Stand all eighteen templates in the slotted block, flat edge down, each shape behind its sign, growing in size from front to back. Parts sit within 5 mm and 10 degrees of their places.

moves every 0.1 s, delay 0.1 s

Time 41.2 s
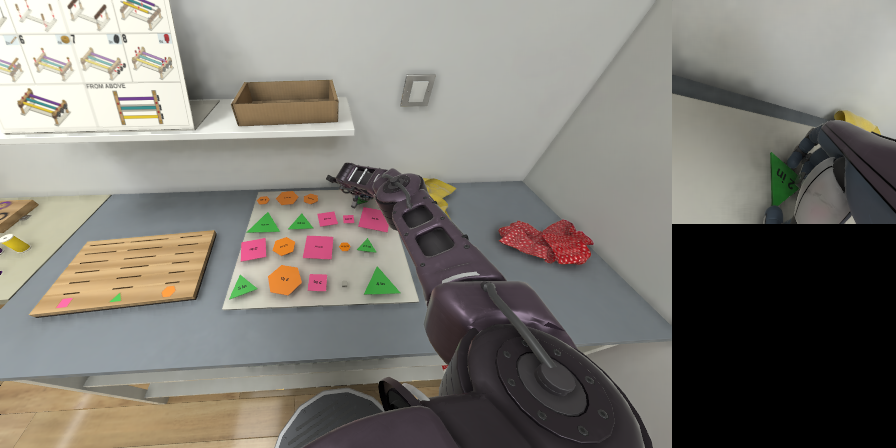C547 R519640406500600500561500580025t513513591i513565591m506536562r491534556l482533550e529571328 E472547

hold
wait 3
R499499499
R499500499
hold
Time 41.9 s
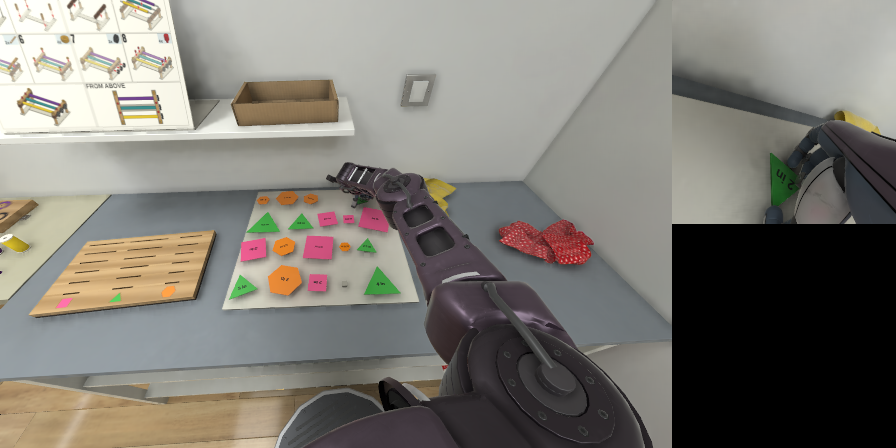C547 R519640406500600500561500579025t513513591i513566591m506536562r491534556l482533550e529571328 E472547

hold
Rt501505500i501495500
hold
hold
Rt500500499i500499500l501500499
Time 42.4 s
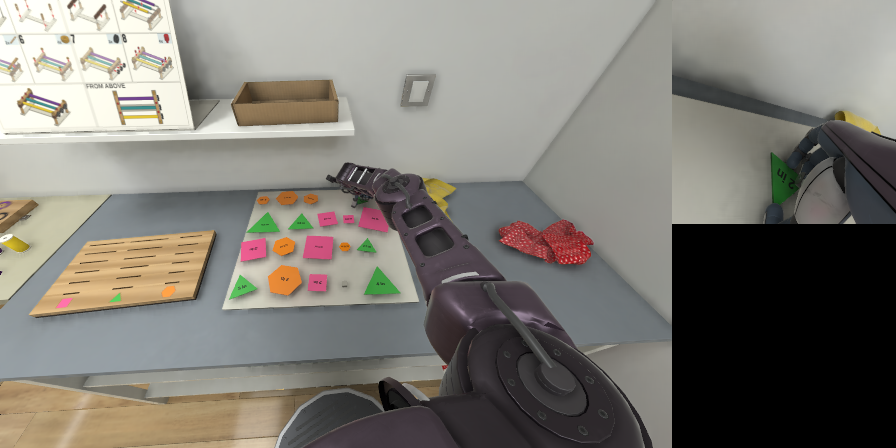C547 R519640406500600500561500579023t513515591i514564591m506536562r491534556l482533550e529571328 E472547

Rt500503499i500496499m500500498r500500498l501500498
R500501498m500500497
Rt500504499r500500497l501500498
Rm500500497l501500498
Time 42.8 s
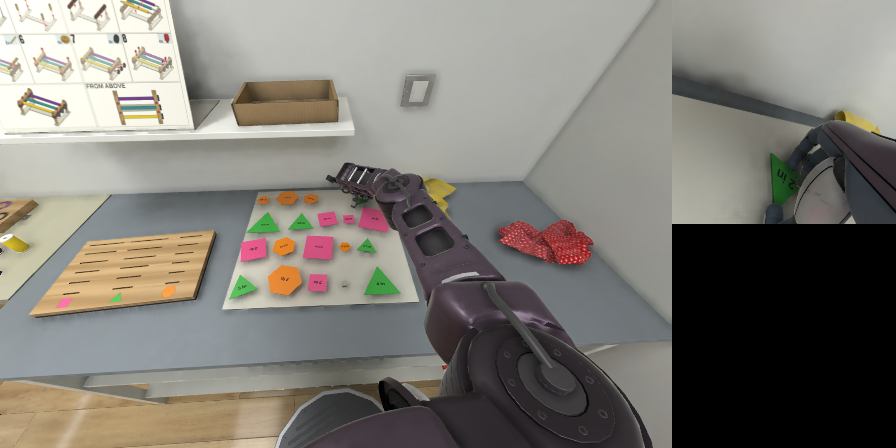C547 R519640406500600500561500580023t513515590i513564591m506536560r491534554l482533549e529571328 E472547

Rm500500497r500500498
Rr500500498l500500498
Rm500500497r500500498l500500498
hold
Rm500501498r500501498l500501499
hold
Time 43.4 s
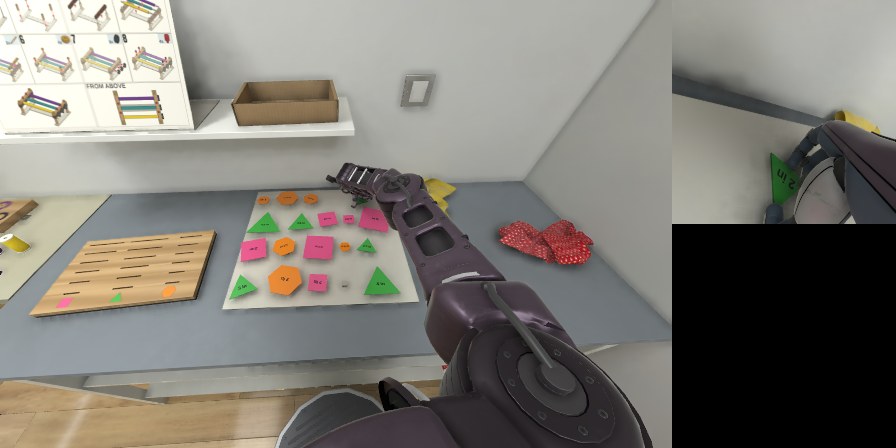C547 R519640406500600500561500580023t513515590i513564591m506536555r492533551l482533545e529571328 E472547

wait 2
R500499499r500501499l500501499
R500498499
R500495499
R500493499
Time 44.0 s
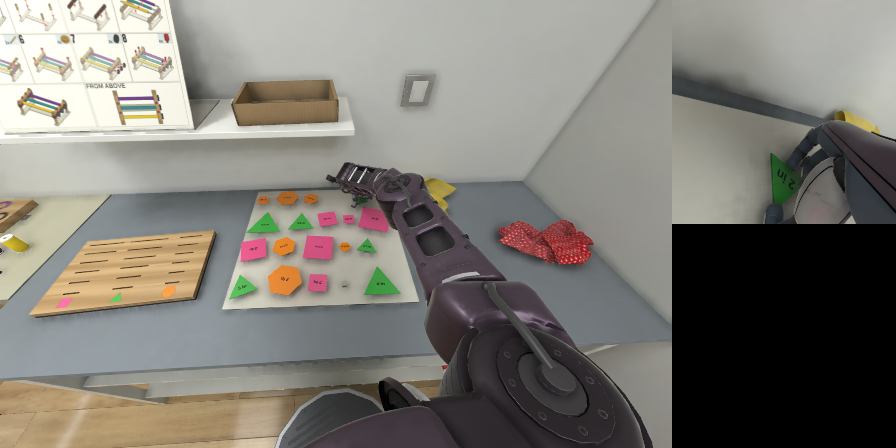C547 R519640406500600500561500580023t513515590i513564591m506537554r492535549l482535544e529571328 E472547

R500488499
R500484498
R500482498
R500484498
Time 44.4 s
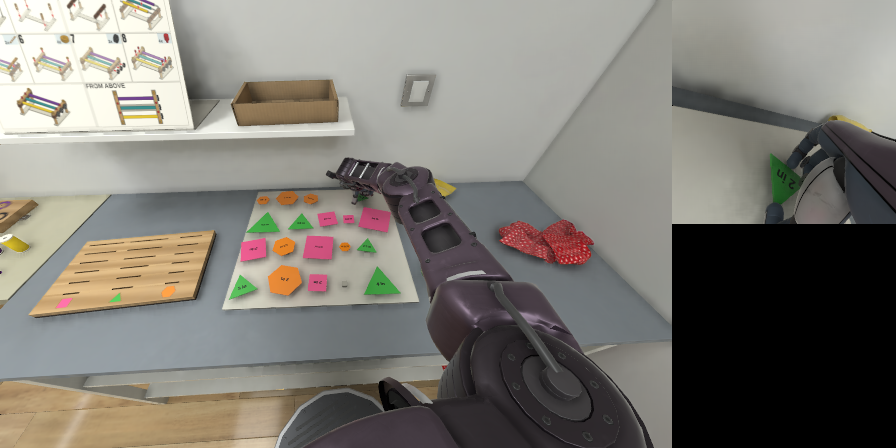C547 R519635406500600500561500580023t513515590i513564591m506537554r492535549l482535544e532568328 E472547

R499490499
R499495499
hold
hold
